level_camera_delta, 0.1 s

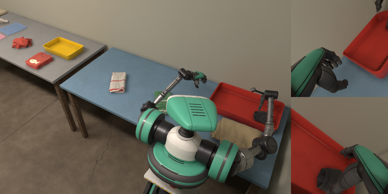R 764 1137 1127, 1 100 9, 51 -8 85, 96, tips 16 -12 123, 21 106 124, 4 107 125, -13 107 122, -29 106 101. L 368 1087 1279, 26 95 16, -81 30 -51, 45, tips 15 -17 124, 21 -77 126, 4 -76 125, -13 -77 121, -28 -79 109. Base. Camera 1296, -2 68 73, 100 3 0

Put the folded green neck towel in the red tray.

R496500502t499505501i500497501m500497500r500497500l501496503 L500501501500500500502t500502500i500498500m500497500r500497500l500497500 B500500500
